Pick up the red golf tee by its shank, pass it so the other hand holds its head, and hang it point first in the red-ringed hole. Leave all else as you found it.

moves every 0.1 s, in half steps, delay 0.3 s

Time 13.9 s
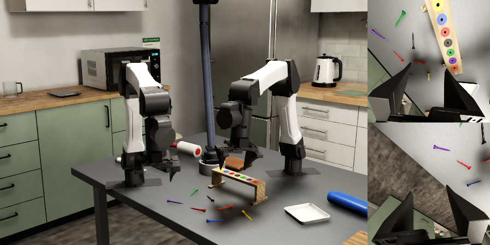C514 R479614545501600504599498511075 L536614567491600497599509514075

hold
R492490510500492494500
R482472524498480486500
R470452540492464474500
R462436556486446464467 L500500500500500500475
R460432566480432460500
R466434572472424458500
R472442574466420460500
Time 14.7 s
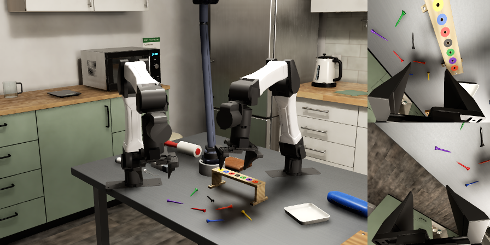C514 R477611546506600502599494515075 L536614567491600497599509514075

R482448572458418464500
R492456566456420468500 L488498494500490500500
R500464556454426474500 L470494484498474500500
R506472544460438480500 L442492470496452502500
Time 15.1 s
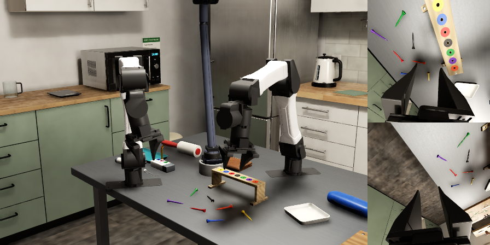C514 R470601556525596491589481541042 L536614567491600497599509514050

R510482532468450484500 L416492456494432504500
R510488520478464490500 L398498446494416504500
R510494512 L390508442496404504500
L394530442500400500500
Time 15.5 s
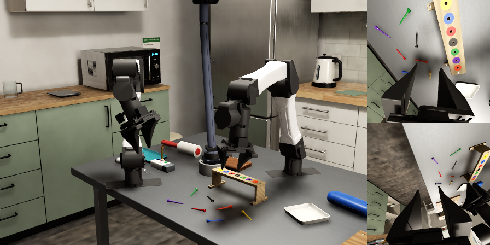C514 R468595565542589480569483570042 L533613565490599496597511520050

L402558446504400496500
L424584456508410490500
L450598468510428486500
L474592480510448484500
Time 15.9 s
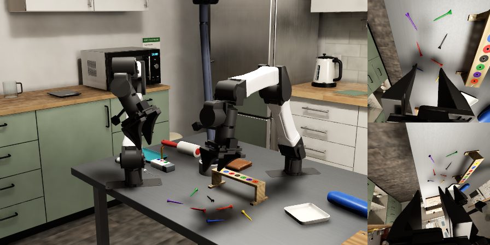C514 R469593567548585478559488580042 L517612556486599492583516553050

L490574488508468486500
R502500504500498498500 L496550494506480490500
L500528496
hold
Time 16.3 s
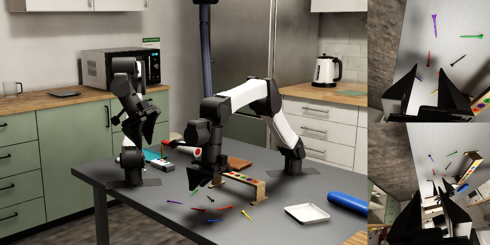C514 R469593567549584478558488581042 L508625551491600496560508579050

hold
L500504498500498498478
L498512496498498498500
L496524496498498496500
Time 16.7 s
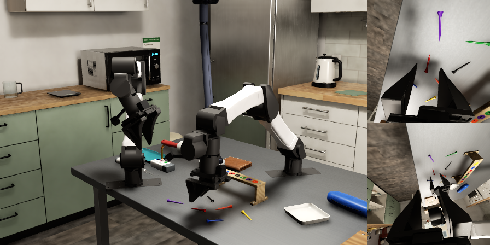C514 R469593567549584478558488581042 L508632551495600499555503584050

L496538496498498494500
L496550496498498494500
L496550496498498494500
L496544494
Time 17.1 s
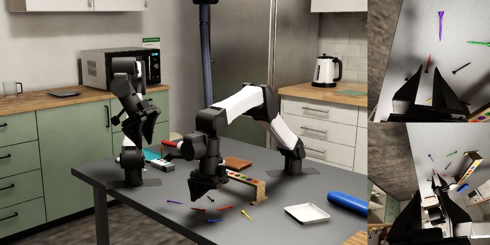C514 R469593567549584478558488581042 L507632551496600499554503584028

L494534494
L494524492
hold
L496514492
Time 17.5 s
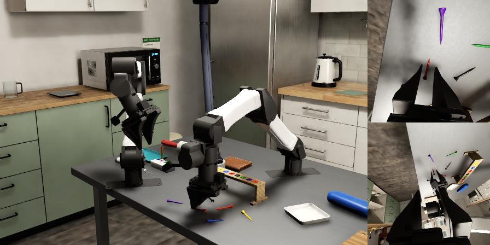C514 R469593567549584478558488581042 L507639551499600500554501584028

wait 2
L494508502500498500500
L492502508
L492502510
hold
L492504508502498500500
hold
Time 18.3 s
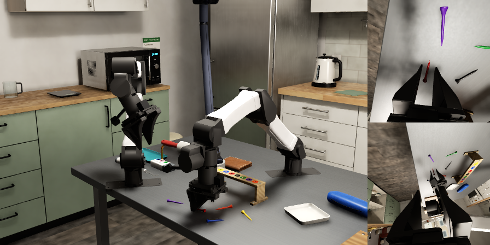C514 R469593567549584478558488581042 L507640551499600500554501584028

hold
L494504508504498502472
hold
hold
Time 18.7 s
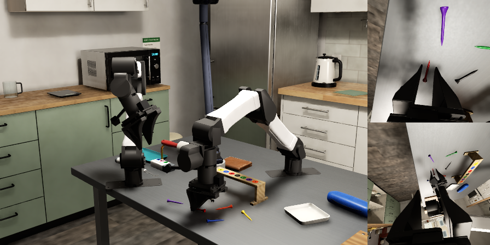C514 R469593567549584478558488581042 L507640551500600499554501584028

hold
L496498500500500502500
L498470502494506504500
L500436506488518506500
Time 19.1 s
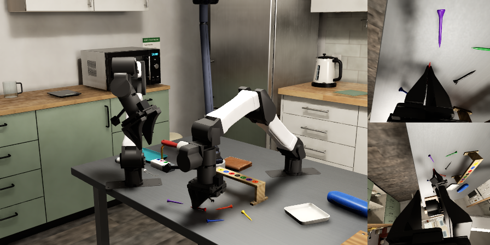C514 R469593567549584478558488581042 L507640552500600500554500584003

L496396522476540514500
L492372540468564518500
L498378560464584516500
R508500502502498498500 L502396566460596514500
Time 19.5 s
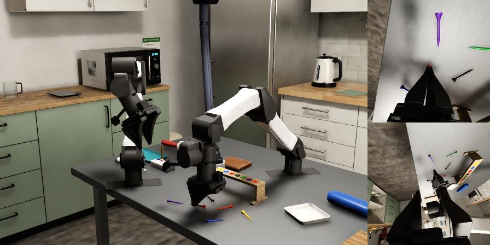C514 R469593567549584478558488581042 L506636553498600497556503583003

R532498502512496494500 L510418568458604510500
R562494500526496488500 L518434566456606506500
R596490504542496486500 L524448564452608502500
R624488514556498484500 L530456560448608500500
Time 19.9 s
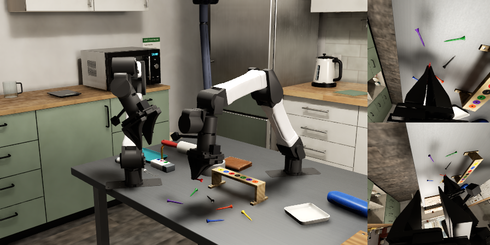C514 R469593567549584478557488581042 L506619565488598484580519556003

R638490532566500490500 L534466556444606498500
R644494548570502496500 L536474548442604496500
R640498564570504504500 L538484542440602494500
R634502574568506512500 L538490536436600494500
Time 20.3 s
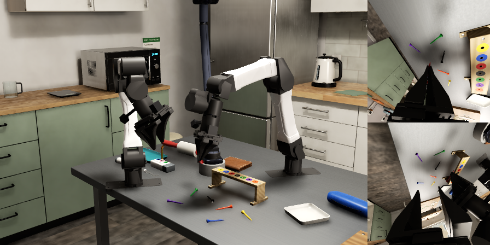C514 R482592567553585497550471582042 L511610579477593472596526507003

R620502580562506518500 L538496530436594492500
R602502578556508520500 L532498520440584494500
R578500568544508518500 L520496508448566496500
R554498554532508516500 L508492496458548498500
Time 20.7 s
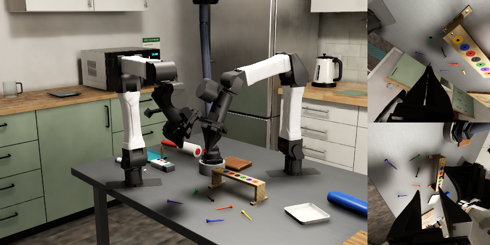C514 R502592574550583526547449572042 L517607590463585462588520457003

L500492490470530498500
R516494520 L496492488480518500500
R506494510508506504500 L494492488
hold
